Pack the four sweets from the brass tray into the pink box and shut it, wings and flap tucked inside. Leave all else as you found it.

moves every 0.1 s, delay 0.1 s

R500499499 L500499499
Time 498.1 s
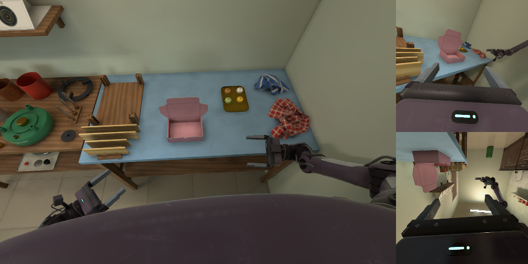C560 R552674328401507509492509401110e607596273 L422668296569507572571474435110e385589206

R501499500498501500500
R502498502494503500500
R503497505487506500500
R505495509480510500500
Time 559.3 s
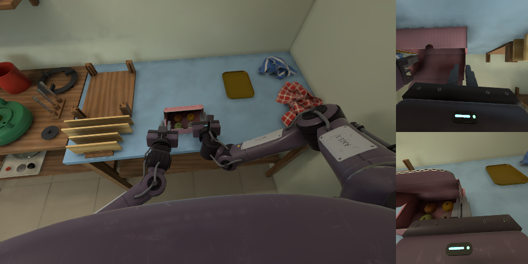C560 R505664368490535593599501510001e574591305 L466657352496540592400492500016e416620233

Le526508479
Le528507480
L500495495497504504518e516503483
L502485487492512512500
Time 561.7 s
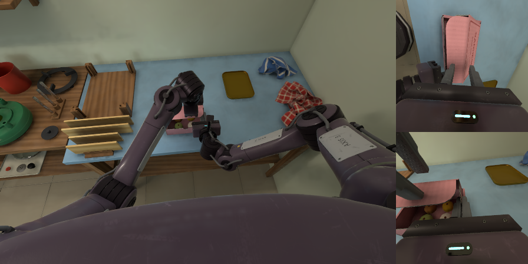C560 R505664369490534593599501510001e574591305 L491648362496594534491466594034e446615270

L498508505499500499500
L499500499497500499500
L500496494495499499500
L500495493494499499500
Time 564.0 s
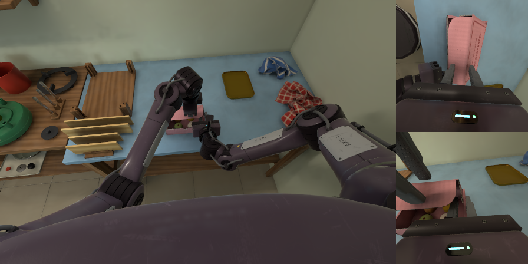C560 R505664368490535593599501510016e574591305 L491648361497597524490476597034e452614270

R500495487
R501491478e504503496
R503487468500499500500e508507492
R514487470497497499500e524499492
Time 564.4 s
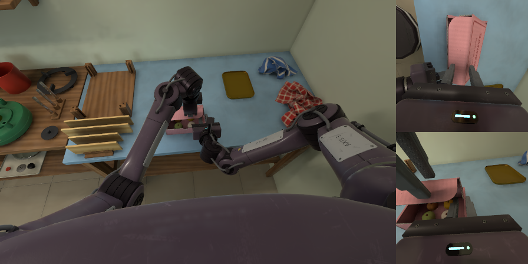C560 R505661361490535593599501511016e576592303 L491648361497597524490476597034e452614270

R531490485492493497500e553478490
R541492499487490497500e570461483
R542494505485489497500e568456475
R536496509484489496540e552460475
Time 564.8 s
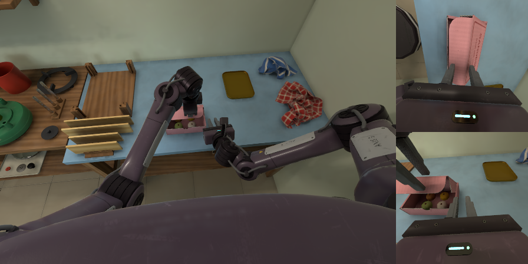C560 R517657356483546587598499520016e594583299 L491648361497597524490476597034e452614270

R520500519484491495540e526471488
R507502529484493495540e504481504
R499504536484494494540e487490517
R493505541484496494540e473495527
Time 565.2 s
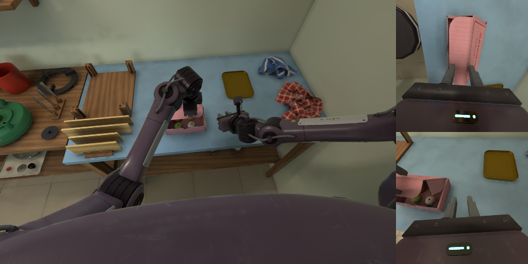C560 R526658367475568569594499535039e605569297 L491648361497597524490476597034e451614271

R489506543484496493540
R487505544485496493540
R487504540486497494540
R488504534487497494530
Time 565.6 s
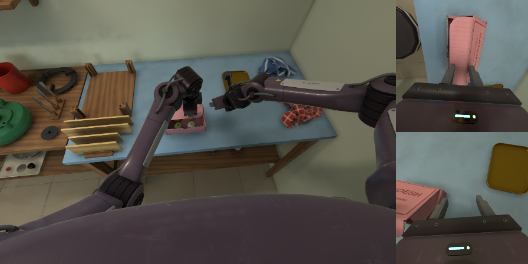C560 R521661387479584550592499540083e587569310 L491648361497597524490476597034e452614270

R489504530489497495500
R483509522491498496500
R476515514494499497500
R473519504
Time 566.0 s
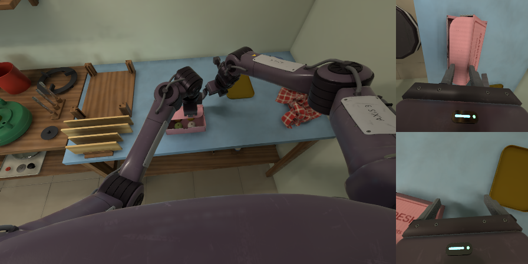C560 R514665399482592535590501544106e560571316 L491648360497597524490476597034e452614270

R474520497500500499500
R481515492
R488509488
R496504490
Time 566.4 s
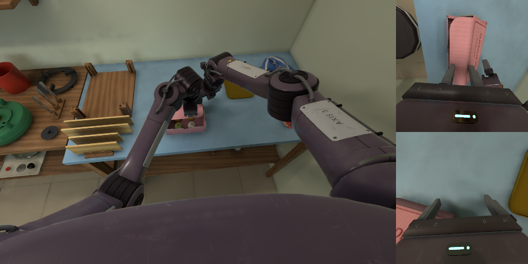C560 R505672398483593533590500544106e551576315 L491648360497597524490476597034e452614270

R500501492
R501499494
hold
hold
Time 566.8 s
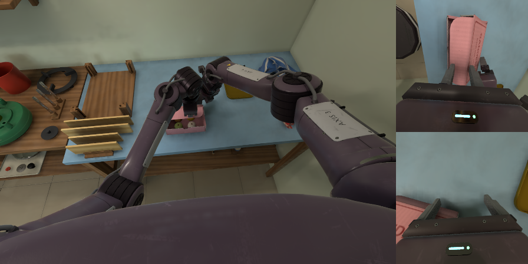C560 R504673396483593534590500544106e553576315 L491648360497597524490476597034e452614270

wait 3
R500499497
R500499496
hold
hold
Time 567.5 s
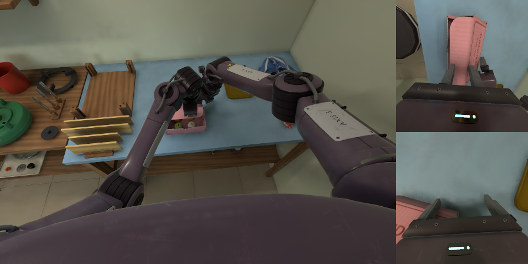C560 R504673395483593534590500544106e553576315 L491648360497597524490476597034e452614270

hold
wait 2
Le501496506
hold
Le502495508
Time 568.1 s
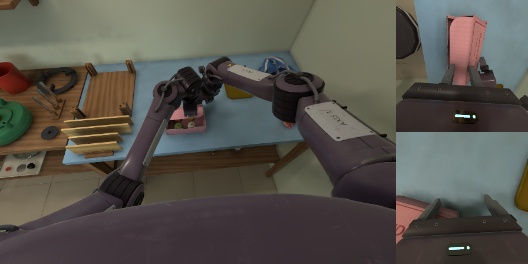C560 R504673395483593534590500544106e553576315 L491648360497597524490476597034e452614271

hold
L500502499501500500500e497496507
L499508498503500500500e490498505
L499513498505499500500
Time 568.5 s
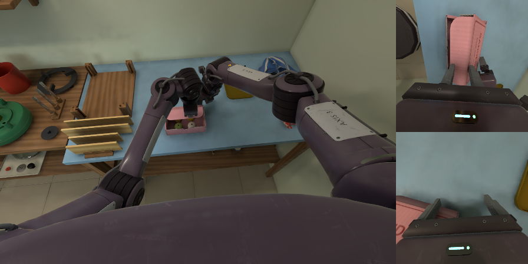C560 R504674395483593534590500544106e553576315 L491649360497597525490475596034e452613272

L498517499507499500500
L498518499506500501500
L498516500503500501500
L499513501502500500500
